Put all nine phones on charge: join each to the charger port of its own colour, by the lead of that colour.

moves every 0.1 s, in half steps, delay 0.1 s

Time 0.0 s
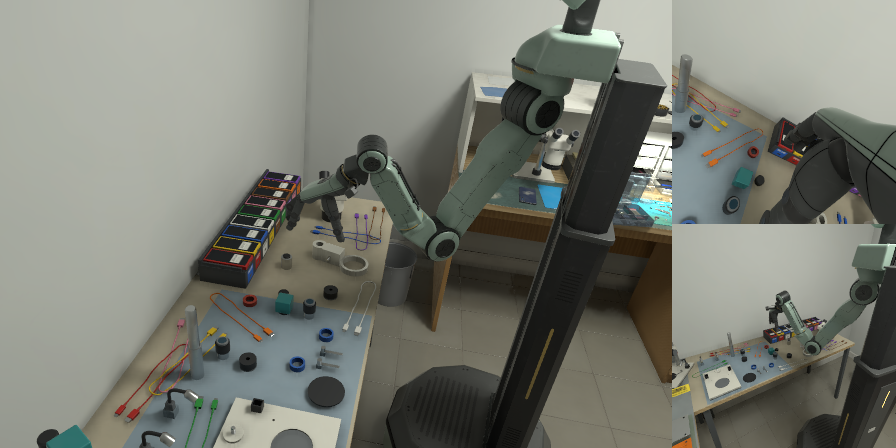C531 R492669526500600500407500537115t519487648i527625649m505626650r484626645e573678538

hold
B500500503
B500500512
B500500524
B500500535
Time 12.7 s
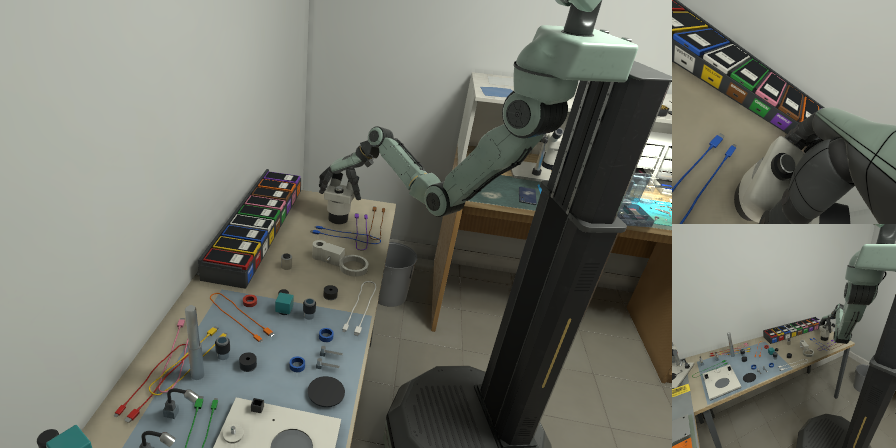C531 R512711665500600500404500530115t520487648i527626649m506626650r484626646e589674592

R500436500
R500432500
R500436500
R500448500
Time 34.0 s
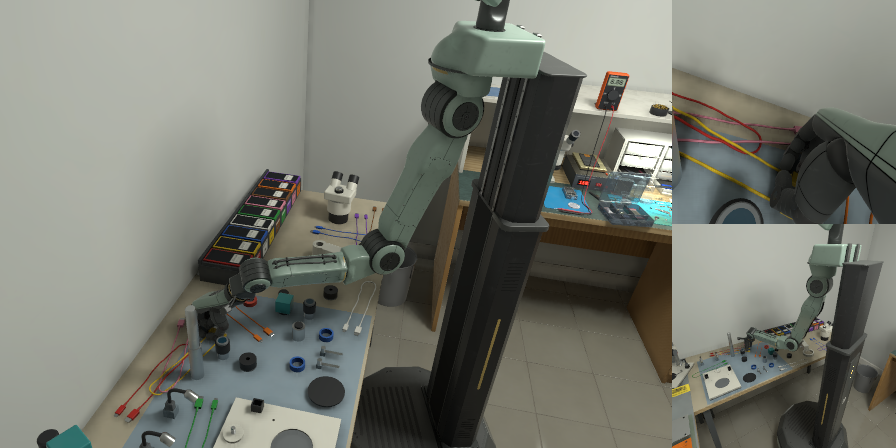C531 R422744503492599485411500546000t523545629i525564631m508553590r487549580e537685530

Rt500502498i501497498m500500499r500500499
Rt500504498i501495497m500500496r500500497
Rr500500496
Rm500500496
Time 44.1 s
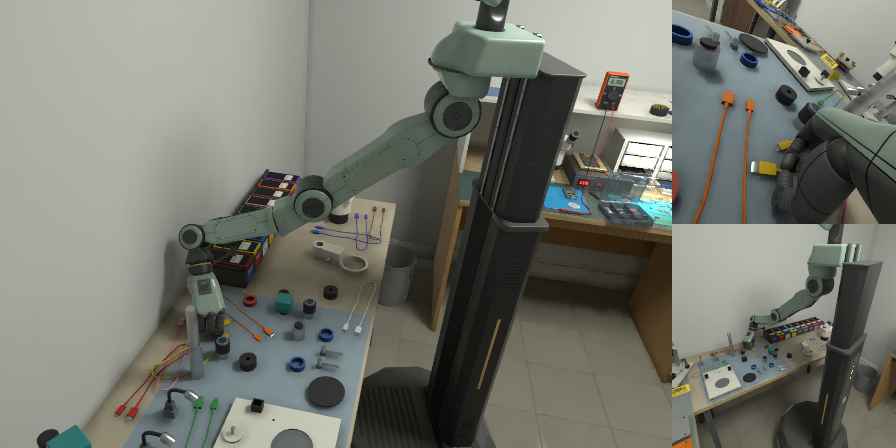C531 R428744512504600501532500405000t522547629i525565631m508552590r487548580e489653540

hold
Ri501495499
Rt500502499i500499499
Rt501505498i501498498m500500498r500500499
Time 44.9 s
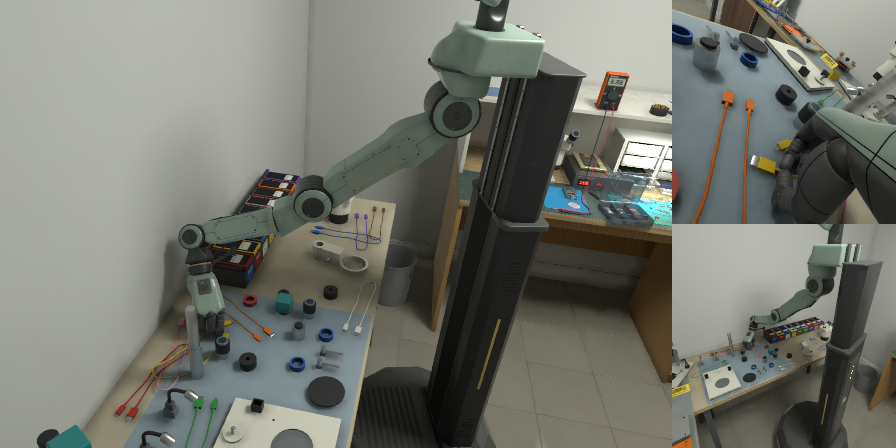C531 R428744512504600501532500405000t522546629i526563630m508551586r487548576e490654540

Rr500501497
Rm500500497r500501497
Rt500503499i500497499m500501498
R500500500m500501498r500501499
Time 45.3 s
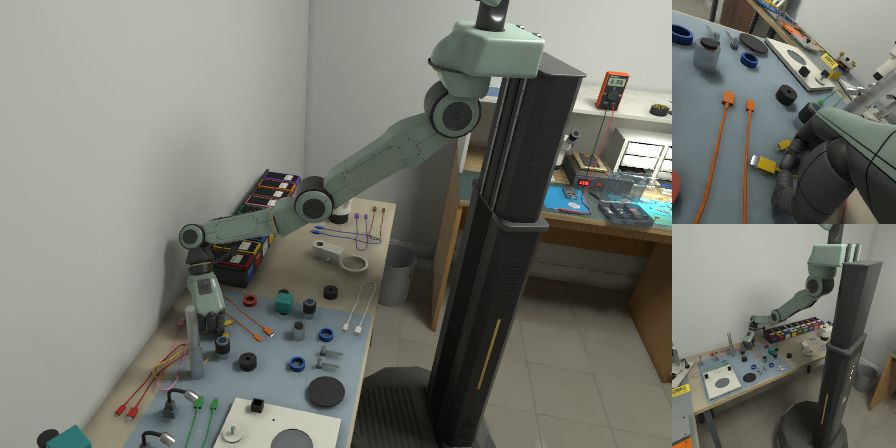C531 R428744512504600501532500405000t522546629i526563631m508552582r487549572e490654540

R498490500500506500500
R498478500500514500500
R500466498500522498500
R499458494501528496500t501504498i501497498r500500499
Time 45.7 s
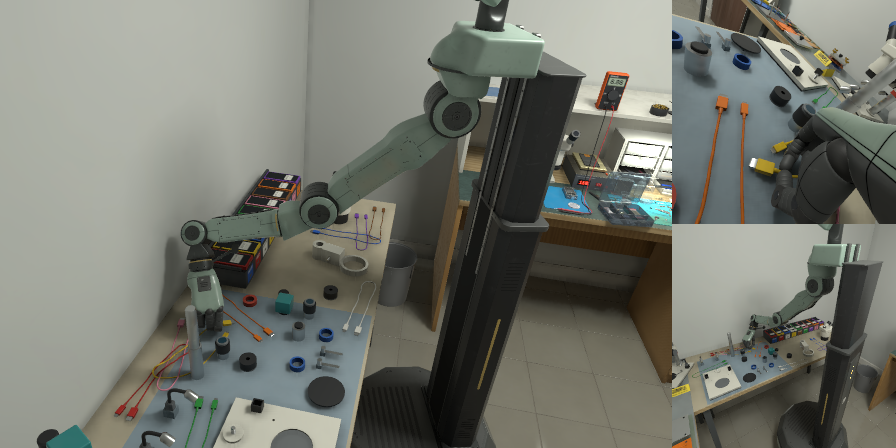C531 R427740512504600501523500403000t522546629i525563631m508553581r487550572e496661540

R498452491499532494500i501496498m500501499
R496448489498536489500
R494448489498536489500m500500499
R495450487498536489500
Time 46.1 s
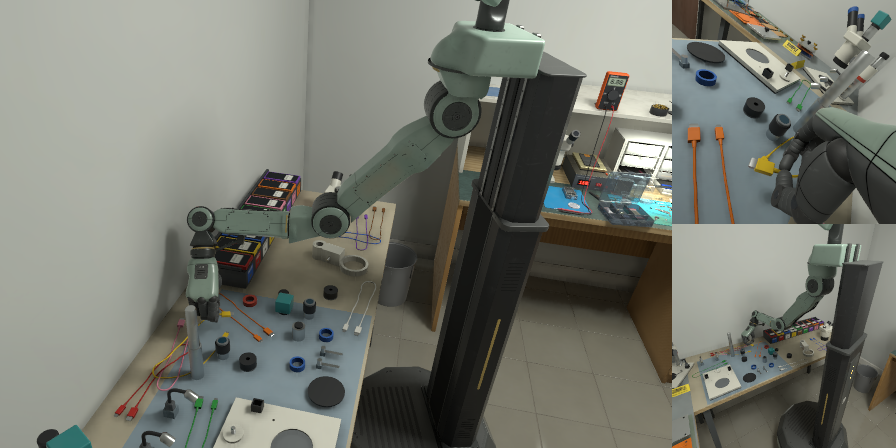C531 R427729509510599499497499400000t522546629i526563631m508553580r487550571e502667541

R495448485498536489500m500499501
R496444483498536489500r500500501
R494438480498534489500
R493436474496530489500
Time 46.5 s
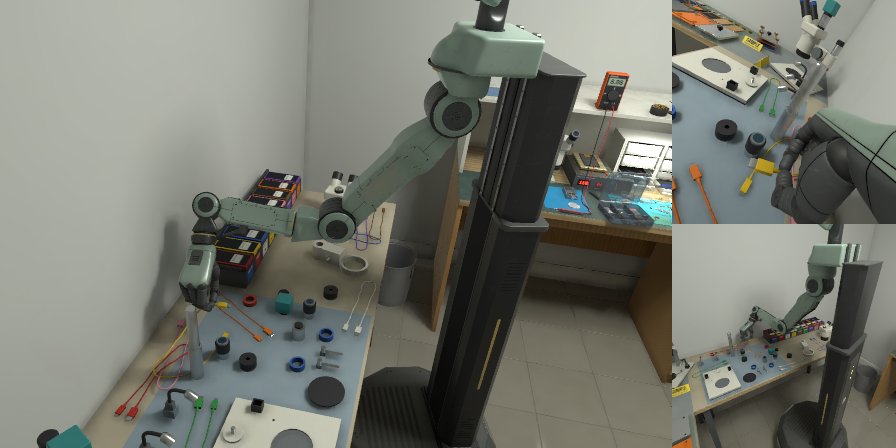C531 R426716505517598494469499405000t522546629i526563631m508552580r487550572e506670540

R492436470494524489500
R489438467494518489500
R489440465492514490500
R490440463492512490500
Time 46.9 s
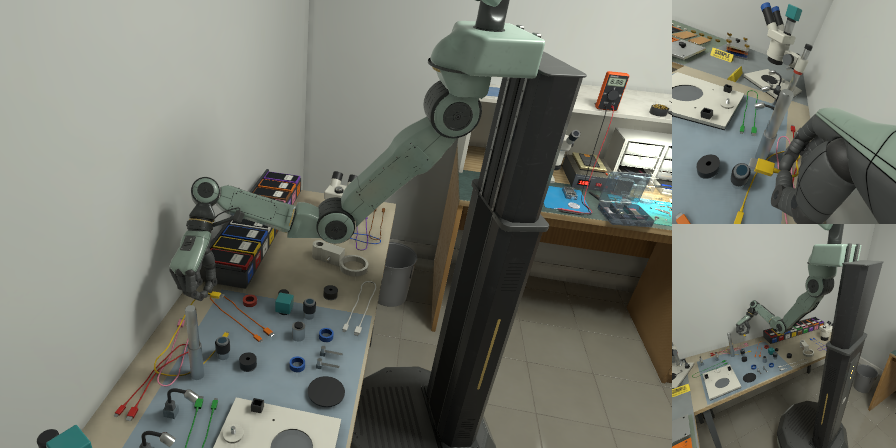C531 R424702497524596486455498411000t522546629i526563631m508552580r487550572e504668538

R489442465492510490500i500497498r500500499
R489442465491510492500
R489442465491510492500
R492442463492510490500
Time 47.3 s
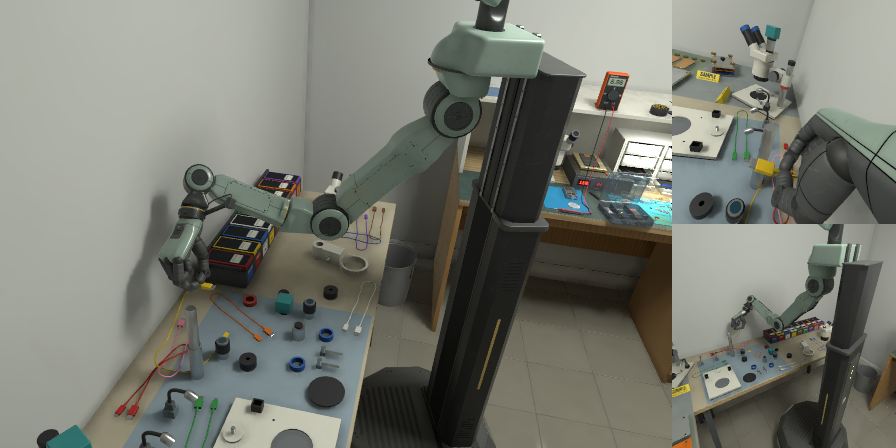C531 R422689489529593478448496415000t522546629i525563631m508552580r487550571e499664536

R490440463492510490500r500500501
R490442463494510490500
R489442465494510490500
R491442465491510492500
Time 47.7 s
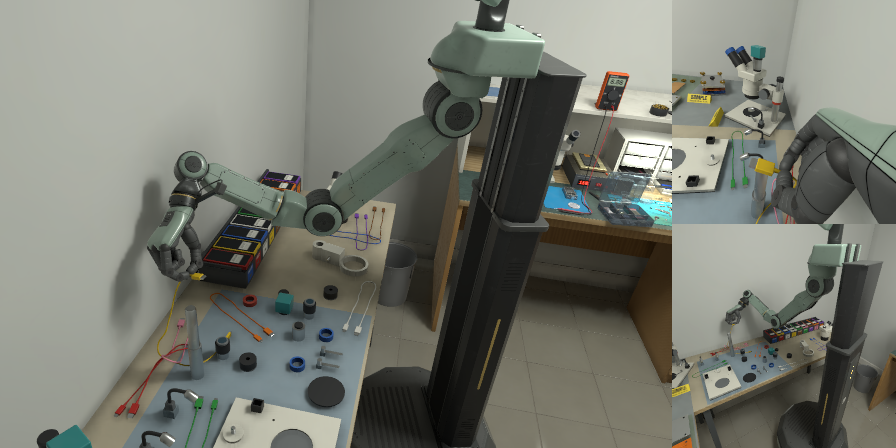C531 R420677482533590472442496419000t522546629i525563631m508552580r487550572e495660534

R491442465491510492500
R491442465491510492500
R490442463492510490500
R490444463492510490500
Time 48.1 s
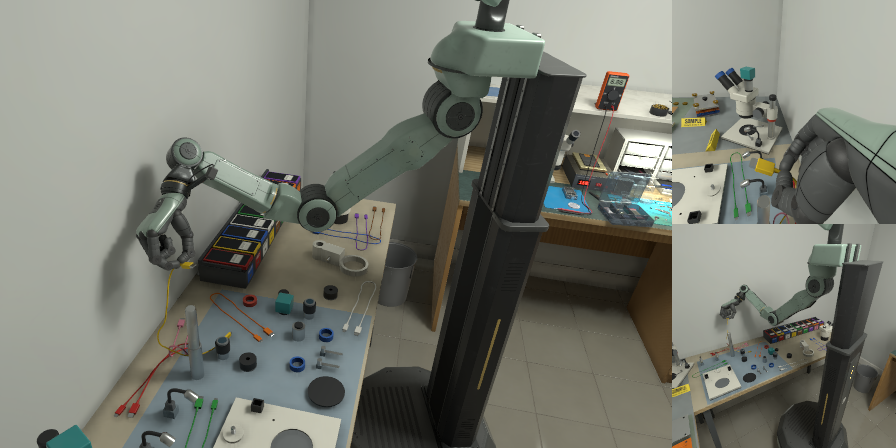C531 R418663472537585463435496424000t522546629i525563631m508552580r487550572e490654530

R491442465491512492500
R491442465491512492500
R491442465491510492500
R490442463492510490500
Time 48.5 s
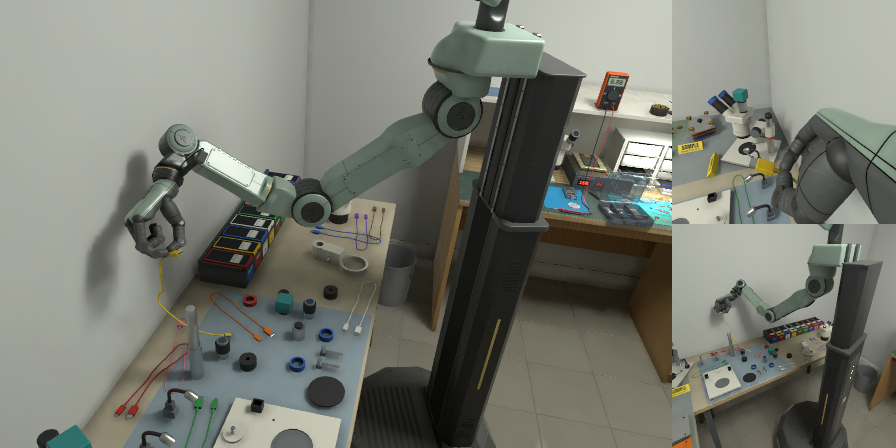C531 R416650464539580455429496430000t522546629i525563631m508552580r487550572e487648527

R490442463492510490500
R491442465493510492500
R491442465493510492500
R492440463491510492500
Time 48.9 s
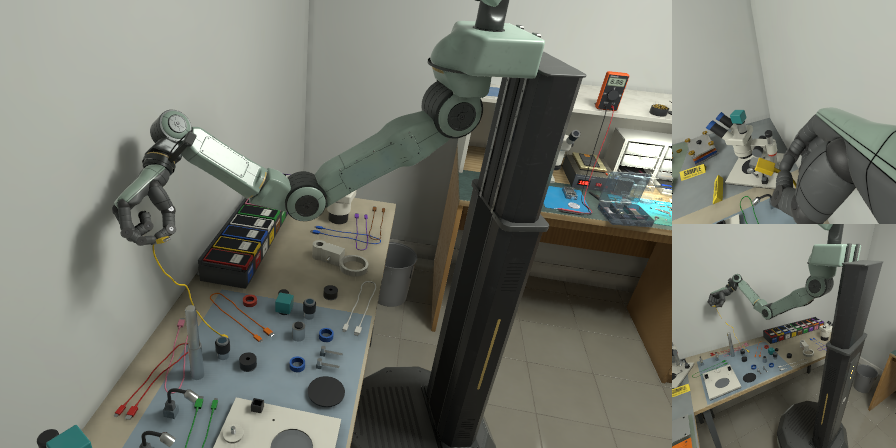C531 R414636456541575448423498436000t522546629i525563631m508552580r487550572e483642523

R491442465491510492500
R492440470493510492500
R493436474495508493500
R494434478495506495500
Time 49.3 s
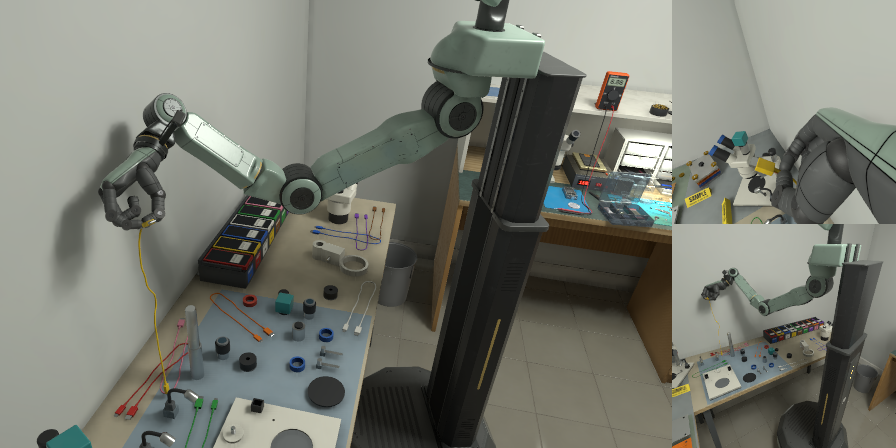C531 R412623448542570442419500441000t522546629i525563631m508552580r487550572e479635519

R498432483495506497500
R498430489497504497500
R497430493
R498432498
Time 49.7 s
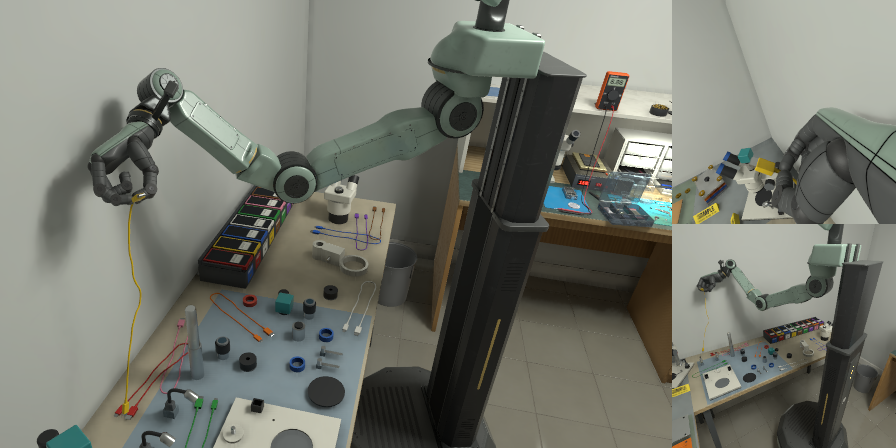C531 R411607445542567439417500444000t522546629i525563631m508552580r487550572e476625517

R500444500500502500500
R500458500
R500476500
hold
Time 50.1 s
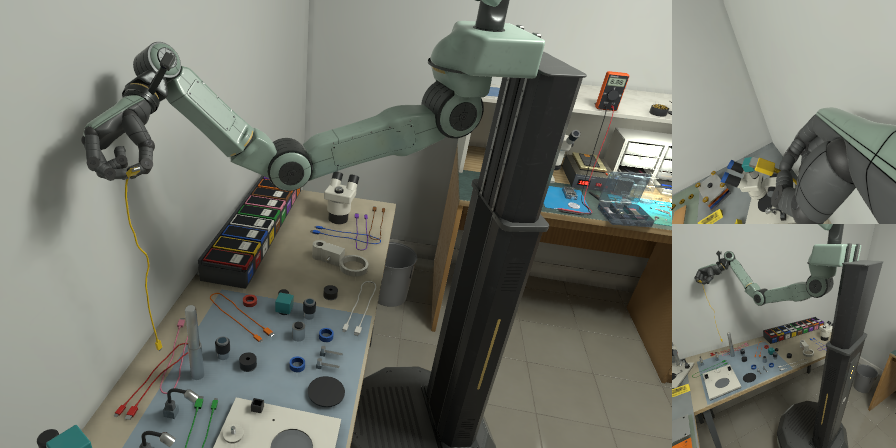C531 R411598445541567438417500444000t522546629i525563631m508552580r487550572e474620517

R500500500
hold
hold
hold
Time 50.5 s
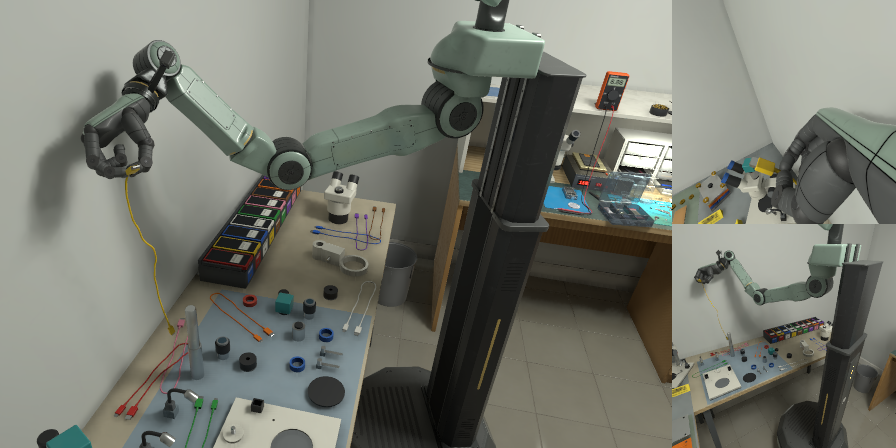C531 R411598445541567438417500444000t522546629i525563631m508552580r487550572e474619517

hold
hold
hold
hold
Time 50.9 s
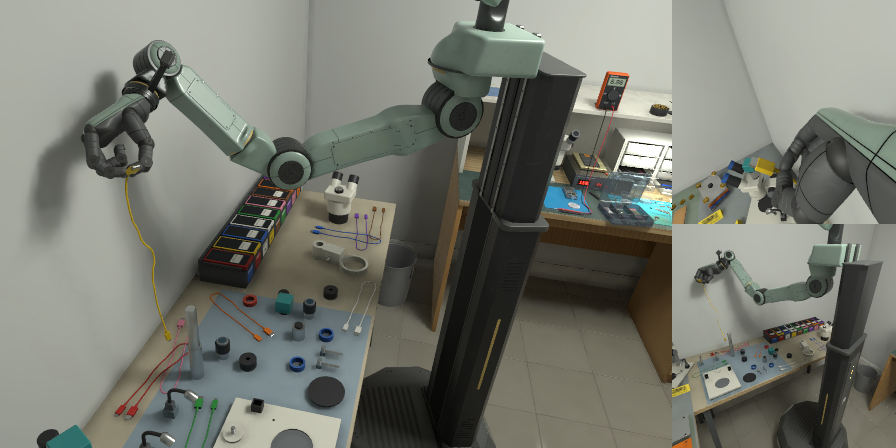C531 R411598445541567438417500444000t522546629i525563631m508552580r487550572e474619517

hold
hold
hold
hold
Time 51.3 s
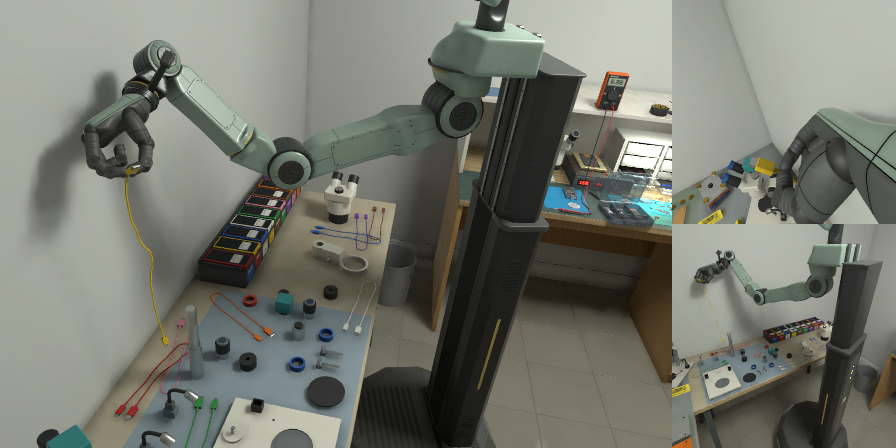C531 R411598445541567438417500444000t522546629i525563631m508552580r487550572e474619517

hold
hold
hold
hold
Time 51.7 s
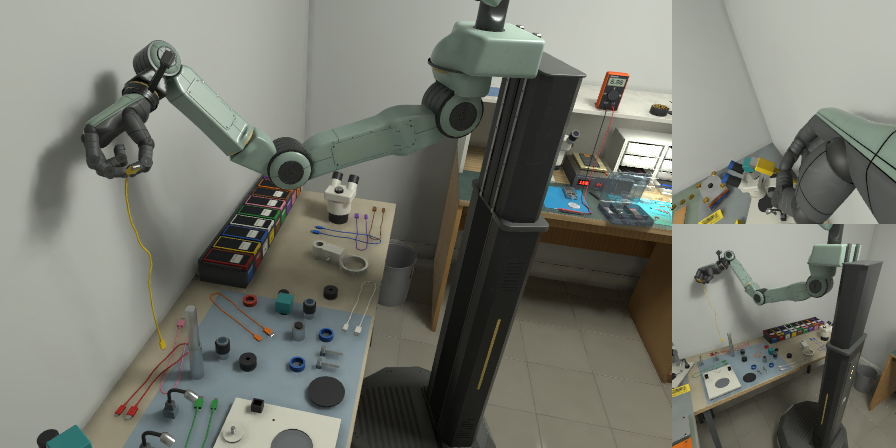C531 R411598445541567438417500444000t522546629i525563631m508552580r487550572e474619517

hold
hold
hold
hold
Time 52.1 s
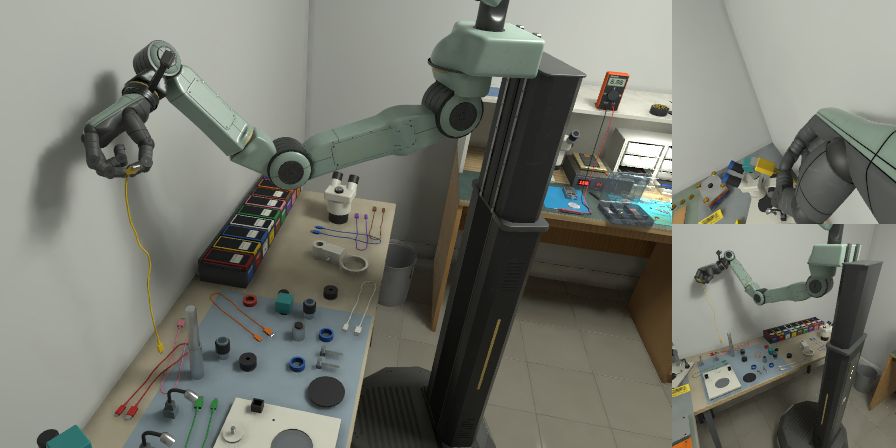C531 R411598445541567438417500444000t522546629i525563631m508552580r487550572e474619517

hold
hold
hold
hold
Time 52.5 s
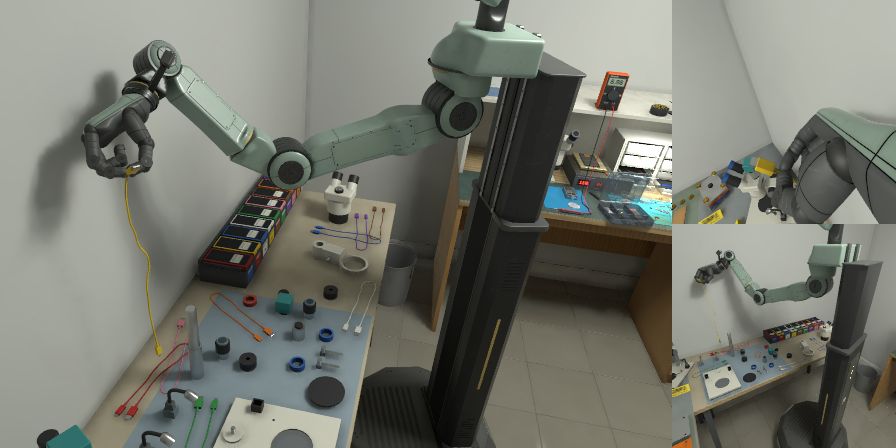C531 R411598445541567438417500444000t522546629i525563631m508552580r487550572e474619517

hold
hold
hold
hold
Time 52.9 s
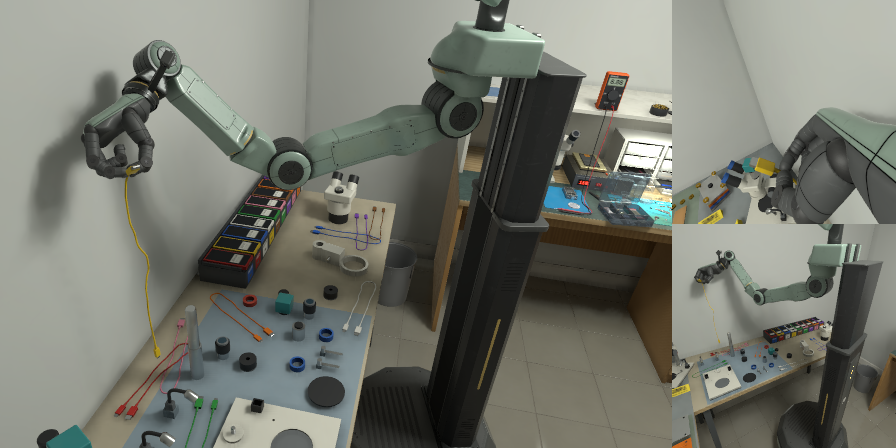C531 R411598445541567438417500444000t522546629i525563631m508552580r487550572e474619517

hold
hold
hold
hold
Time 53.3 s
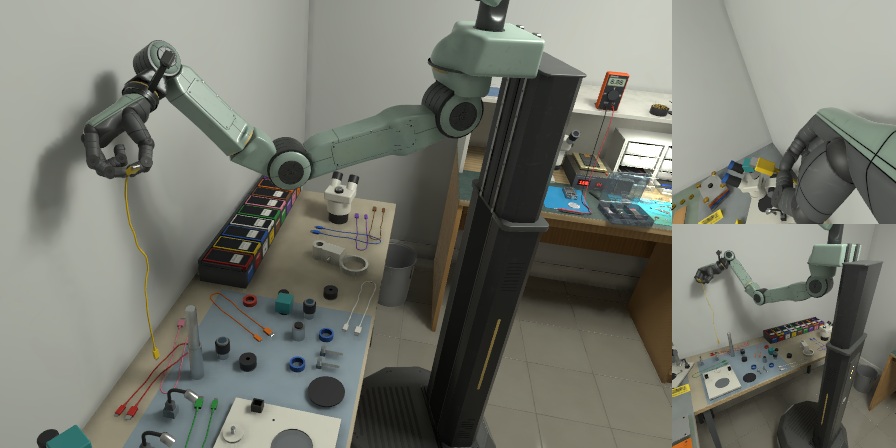C531 R411598445541567438417500444000t522546629i525563631m508552580r487550572e474619517

hold
hold
hold
hold
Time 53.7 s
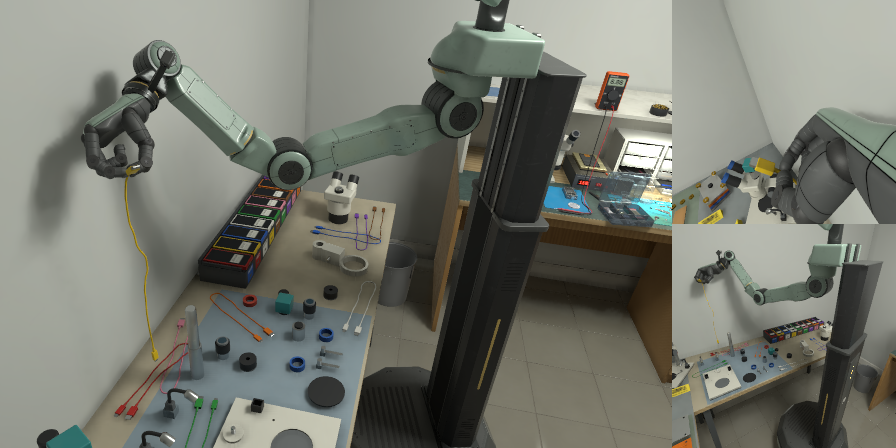C531 R411598445541567438417500444000t522546629i525563631m508552580r487550572e474619517

hold
hold
hold
hold
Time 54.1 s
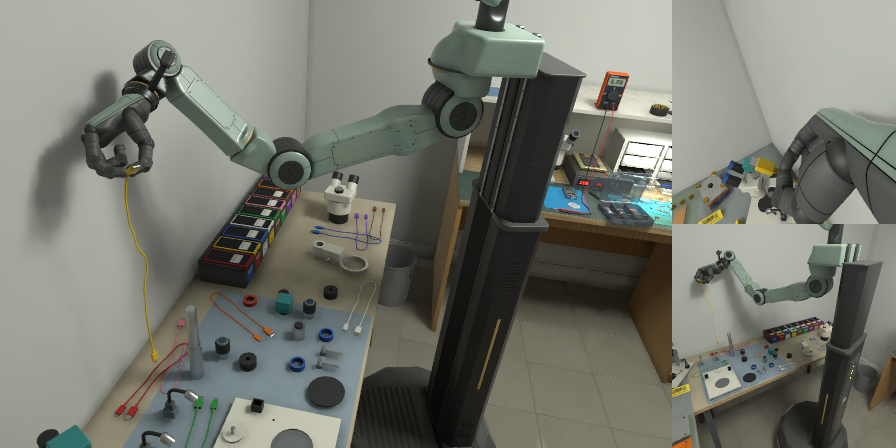C531 R411598445541567438417500444000t522546629i525563631m508552580r487550572e474619517

hold
hold
hold
hold
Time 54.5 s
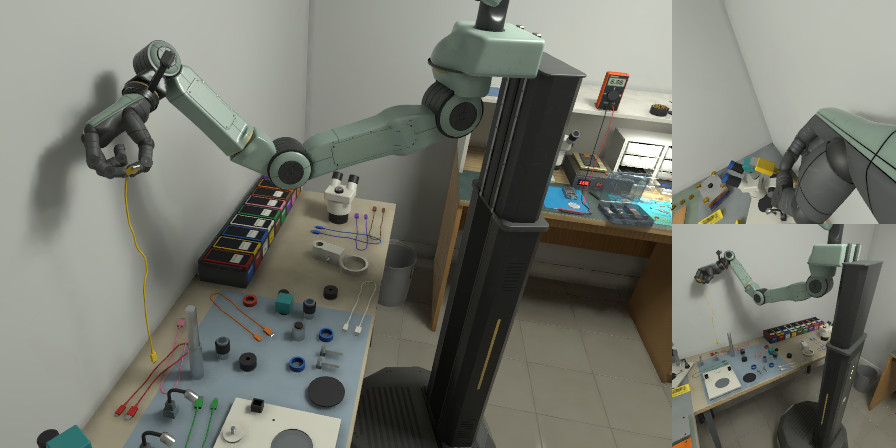C531 R411598445541567438417500444000t522546629i525563631m508552580r487550572e474619517

hold
hold
hold
hold
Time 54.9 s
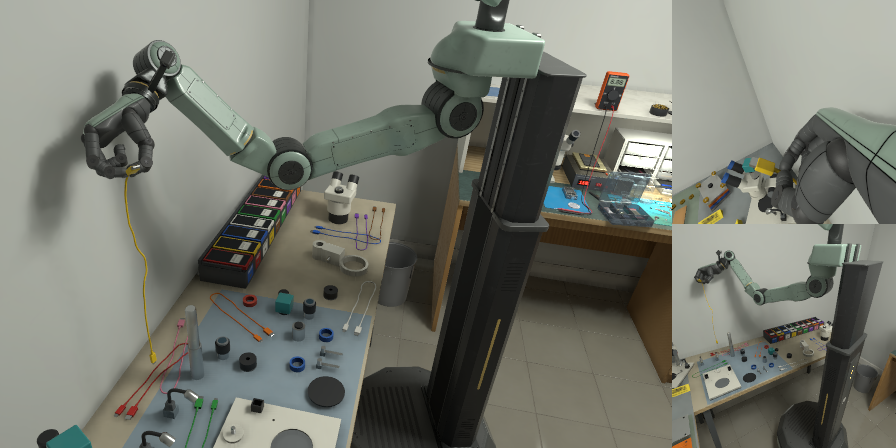C531 R411598445541567438417500444000t522546629i525563631m508552580r487550572e474619517

hold
hold
hold
hold
hold
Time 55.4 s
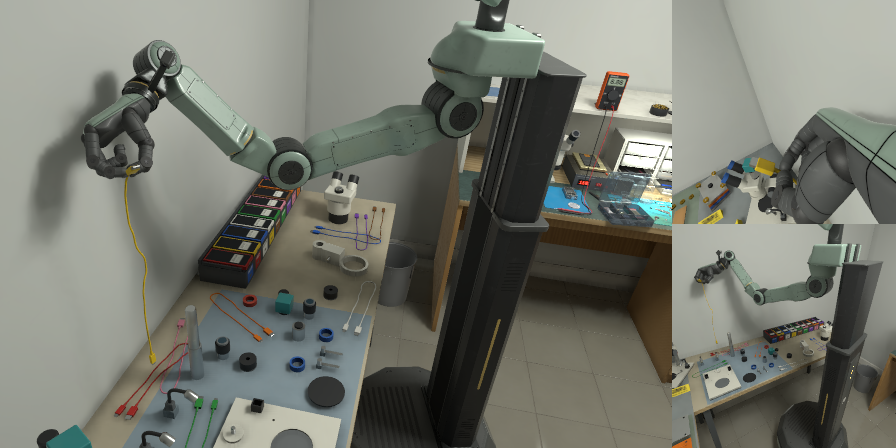C531 R411598445541567438417500444000t522546629i525563631m508552580r487550572e474619517

R504500501
R508500500498500498500
R519500498495500497500
R531500499493500496500
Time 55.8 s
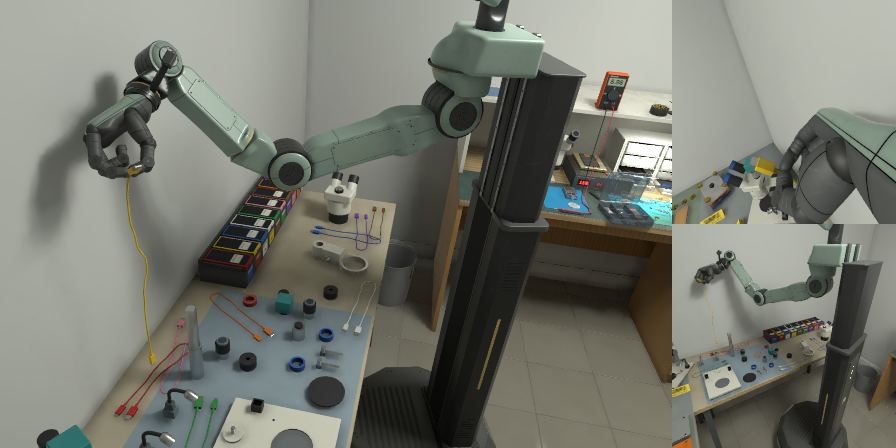C531 R413598445542566437417500444000t522546629i525563631m508552580r487550572e474621517

R542500505491502494500
R552500513488504491500
R560500525486508491500
R565500539484510490500m500501499r500500499
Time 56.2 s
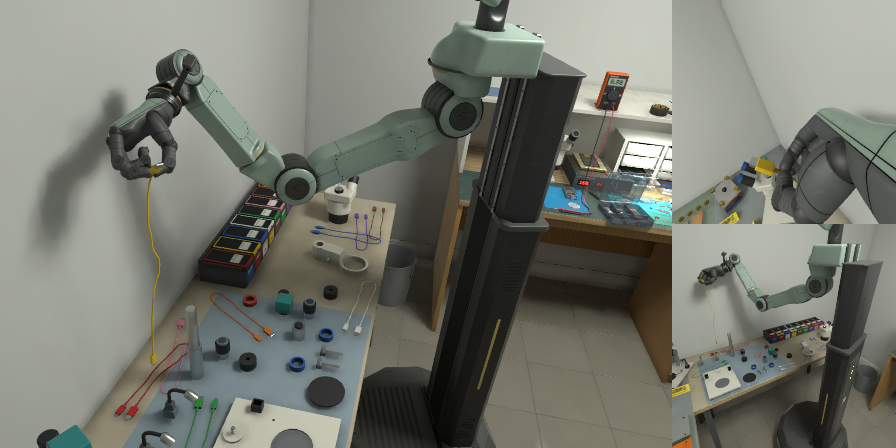C531 R424598447542558430415500448000t522546629i525563631m508552580r487550572e479633519

R569500552482512490500i501496498
R570502564482514490500
R569502580484516490500
R563500596483516492500m500500501
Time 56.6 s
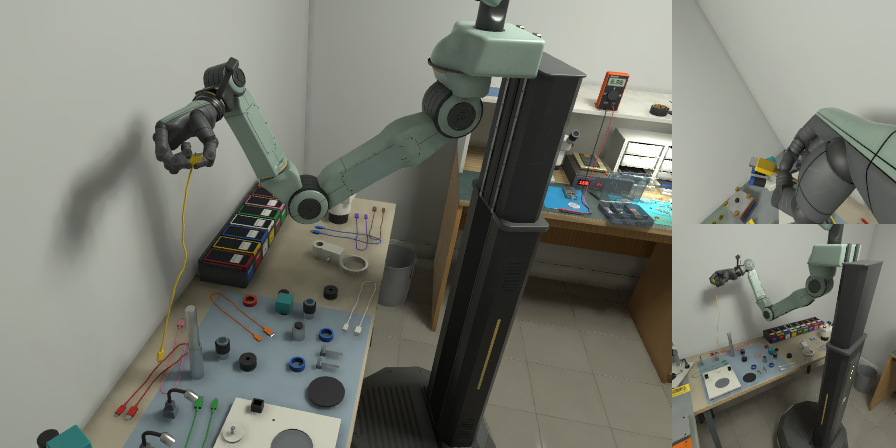C531 R439597461536545418409499459000t522546629i525563631m508553580r487550571e488650529

R556500612485518493500
R547500625489520494500
R534500636493520494500r500500501
R520500643497520495500
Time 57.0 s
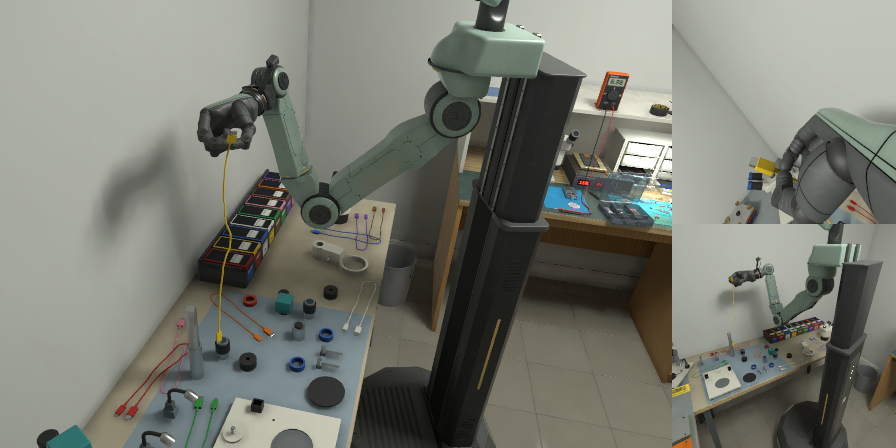C531 R449597487523536410403500475000t522546629i525563631m508553580r487550571e496661546

R509500649500520498500
R504500652502518498500
R500498653504518501500
R498498653504518501500
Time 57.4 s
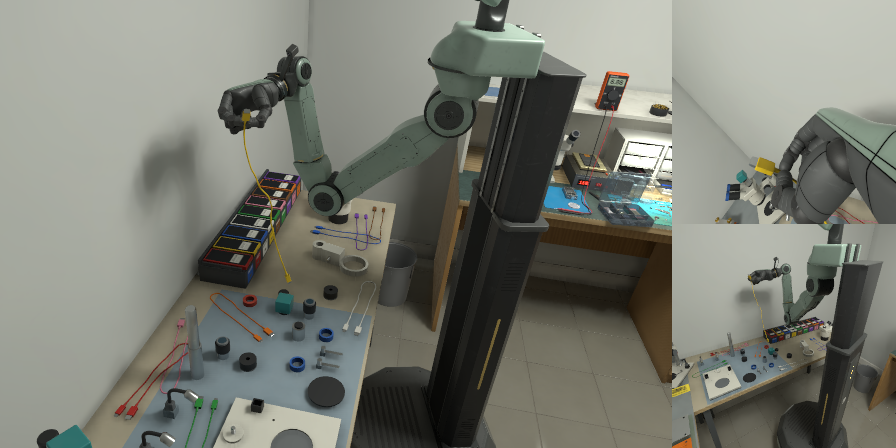C531 R450597520509537407400500491000t522546629i525563631m508553580r487550572e501661568

R496500653504516499500
R494500652506516499500
R493498654506518499500
R496498653506518499500
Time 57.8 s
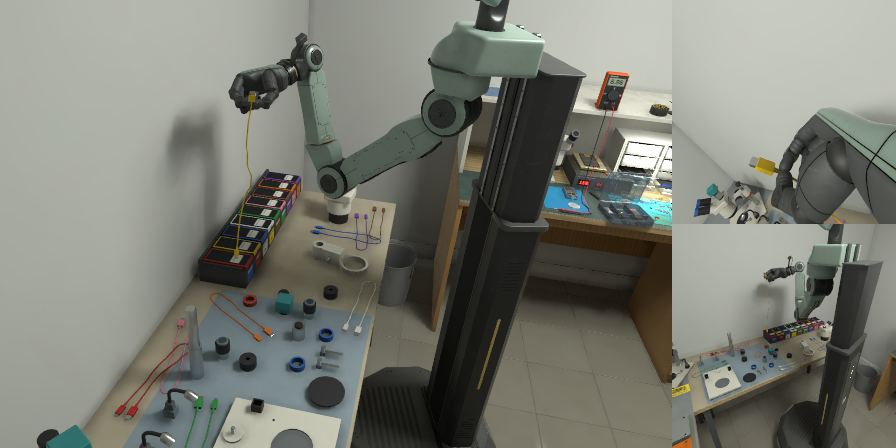C531 R449597553497540408400501504000t522546629i525563631m508553580r487550572e508657587

R496498653506518499500
R496498653506518499500
R496498653506520499500
R496498653506520499500
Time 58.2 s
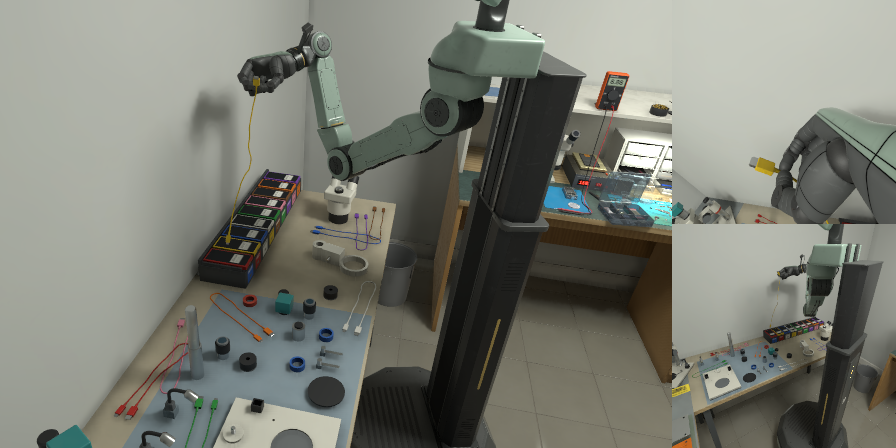C531 R447597587485544411402501518000t522546629i525563631m508553580r487550572e515650602

R496500651506520499500
R498500651506520499500
R498498649509518498500
R497498645513516497500
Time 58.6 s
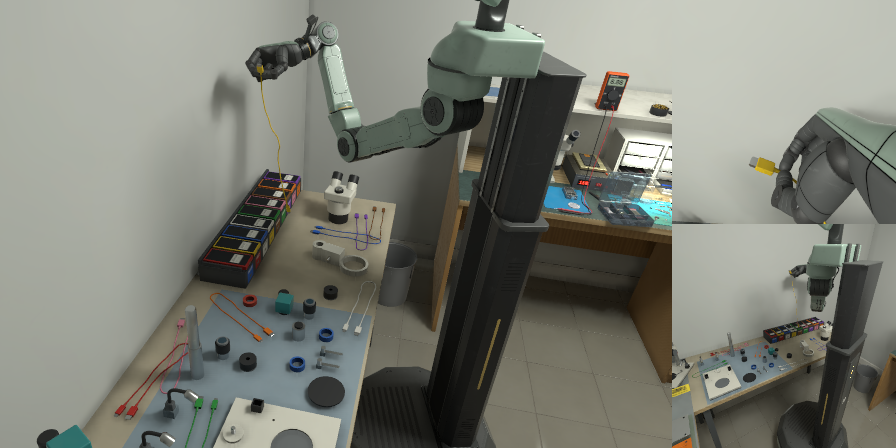C531 R446597620474548416405501530000t522546629i525563631m508553580r487550572e520640615

R497498636517516496500
R496498630520514492500
R497496620522512492500
R495496607522510492500
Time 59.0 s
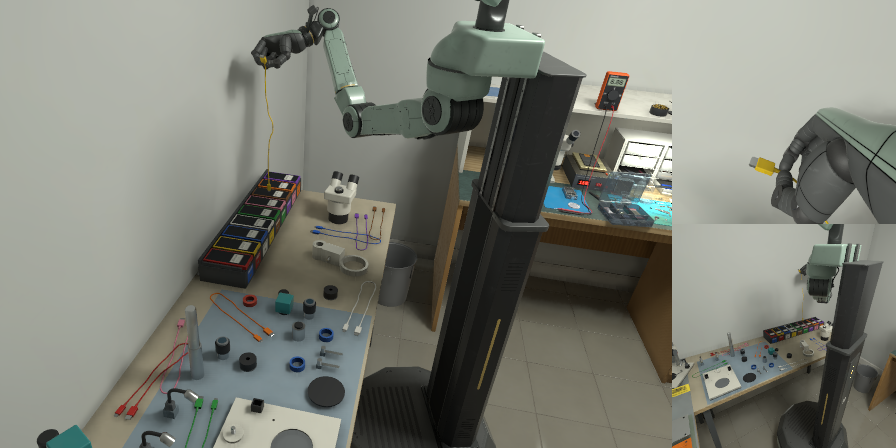C531 R445597648469559426408501539000t522546629i525563631m508553580r487550572e523624626

R494498593523510491500
R495498581525508489500
R494498566524506491500
R494496554523504491500
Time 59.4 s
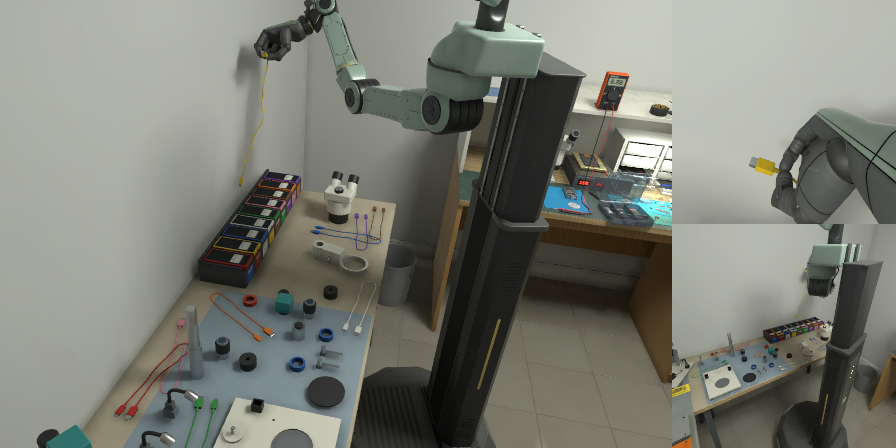C531 R444598667471572438410500543000t522546629i525563631m508553580r487550572e523608630

R494496540518502492500
R493498525516500493500
R495500515513502495500
R496498511509502496500
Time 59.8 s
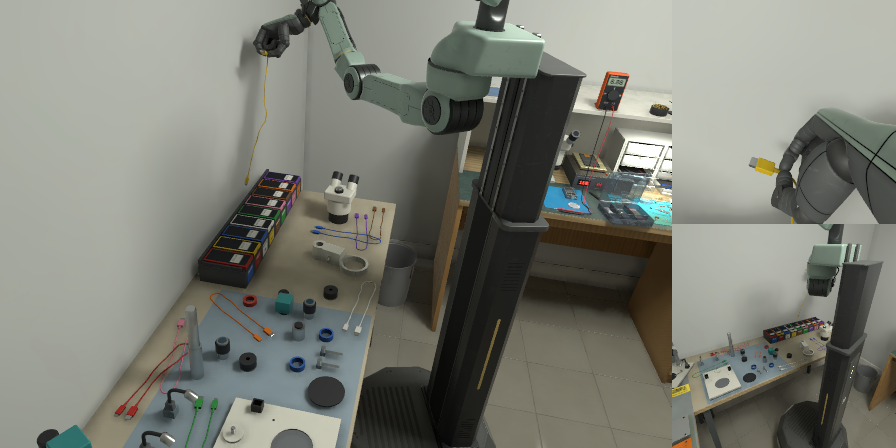C531 R443598674474580446410500544000t522546629i525563631m508553580r487550572e521600631

R497498505i500497498r500500499
R497498503504500499500
hold
hold
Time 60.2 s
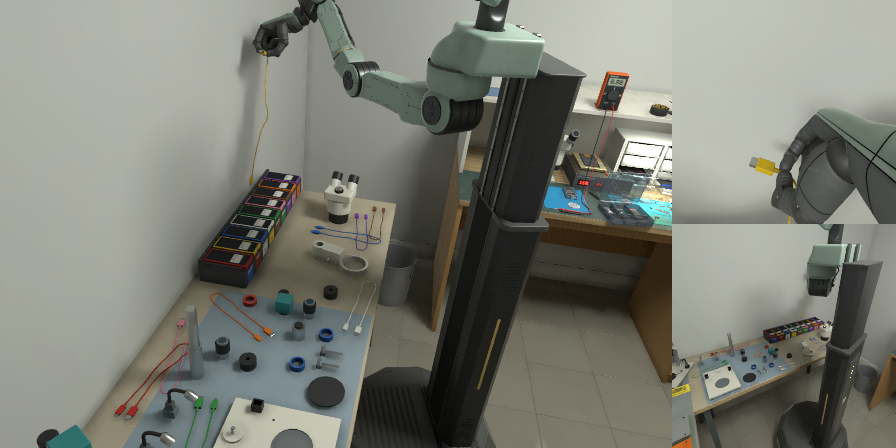C531 R443598675475582449410500544000t522546629i525563631m508553580r487550571e520599631

hold
Rr500500501
hold
hold
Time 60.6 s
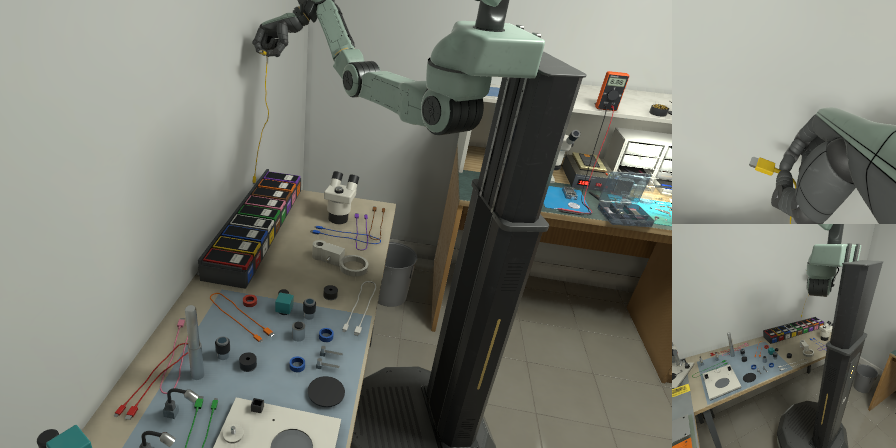C531 R443598675475582449410500544000t522546629i525563631m508553580r487550572e520599631

hold
hold
hold
hold
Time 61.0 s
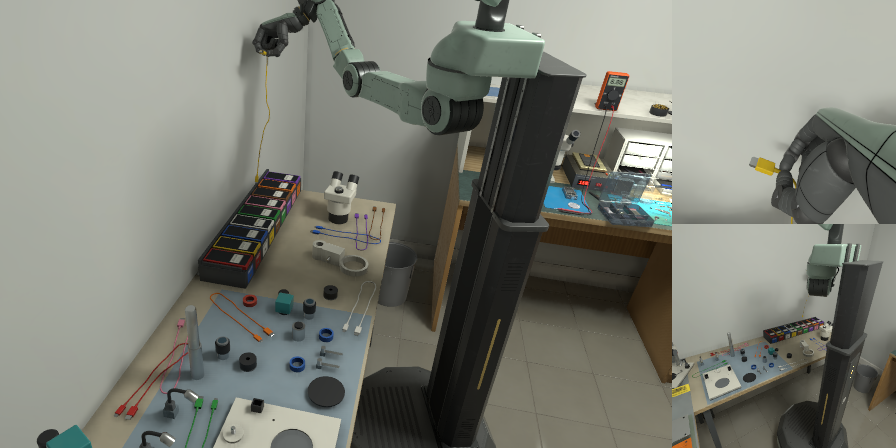C531 R443598675475582449410500544000t522546629i525563631m508553580r487550572e520599631

hold
hold
hold
hold
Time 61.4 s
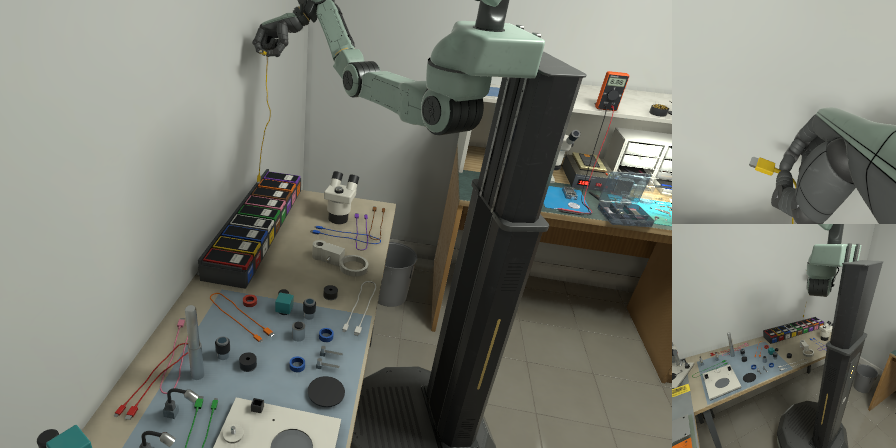C531 R443598675475582449410500544000t522546629i525563631m508553580r487550572e520599631

hold
hold
hold
hold
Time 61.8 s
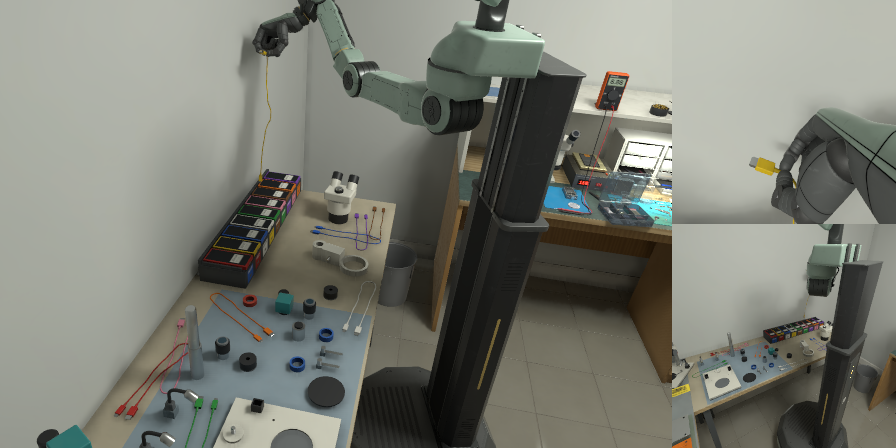C531 R443598675475582449410500544000t522546629i525563631m508553580r487550572e520599631

hold
hold
hold
R500520498
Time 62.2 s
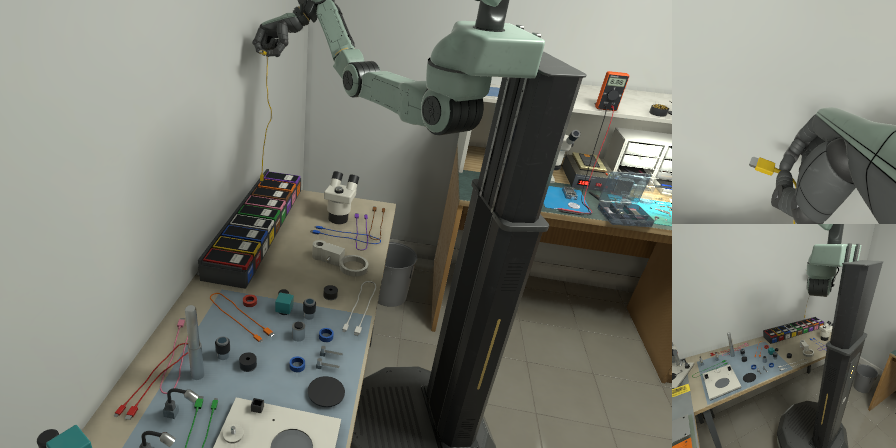C531 R443598675475582449410500544000t522546629i525563631m508553580r487550572e520599631

R502542492
R504560474
R505566456
R508570442
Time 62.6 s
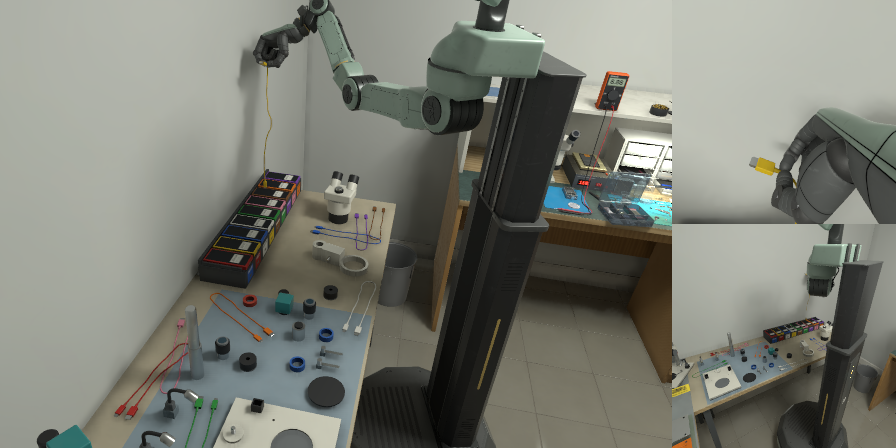C531 R444610670475582449410500544000t522546629i525563631m508553580r487550572e521615628

R512572433i501496498m500500499r500500499
R521576431
R534578436500500500500
R552576450500502498500
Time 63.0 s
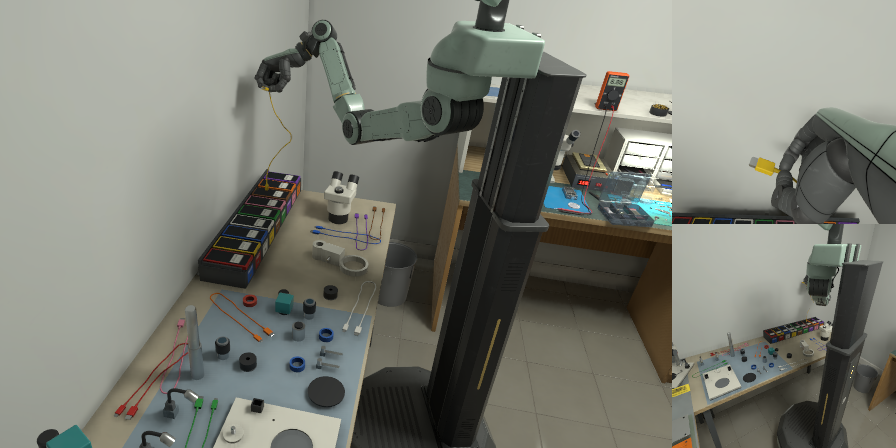C531 R448626655474583450411499545000t522546629i525563631m508553580r487550571e524639618

R569572466501504496500m500500501
R581568477503504497500
R585566484505504497500r500500501
R587566484503506497500
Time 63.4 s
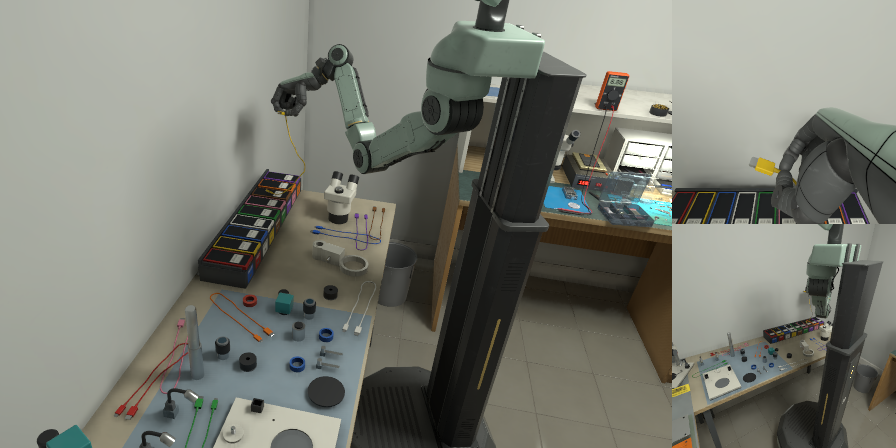C531 R465642649474585454413499549000t522546629i525563631m508553580r487550571e535656610

R587566486503506497500
R584568481505508495500
R579570474505512495500
R571574466503518495500
